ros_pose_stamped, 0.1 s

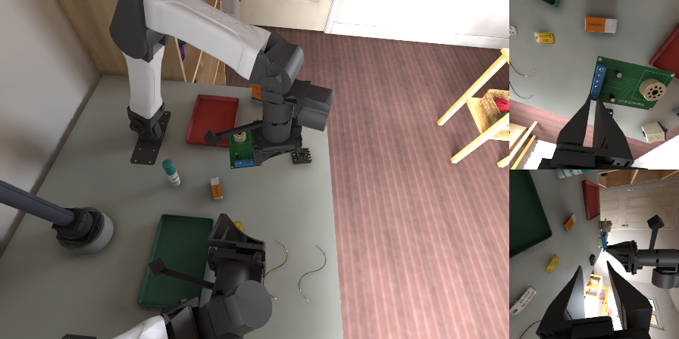R 320 11 115, 10 95 -30, -11 31 95, 42. L 373 179 112, 8 -2 -100, -20 98 -4, 11. Camera 373 -159 631, 0 51 -86, 100 8 4
right_pose: {position: {x: 0.3196, y: 0.0114, z: 0.1149}, orientation: {x: -0.014, y: 0.806, z: 0.588, w: 0.073}}
right_gripper: {position: 0.0420}
left_pose: {position: {x: 0.3733, y: 0.1792, z: 0.1120}, orientation: {x: -0.102, y: 0.994, z: -0.016, w: 0.038}}
left_gripper: {position: 0.0109}

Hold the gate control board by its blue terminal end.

right_pose: {position: {x: 0.3127, y: 0.0405, z: 0.1107}, orientation: {x: -0.022, y: 0.780, z: 0.624, w: 0.038}}
left_pose: {position: {x: 0.3667, y: 0.1741, z: 0.1213}, orientation: {x: -0.138, y: 0.989, z: -0.027, w: 0.044}}
left_gripper: {position: 0.0009}
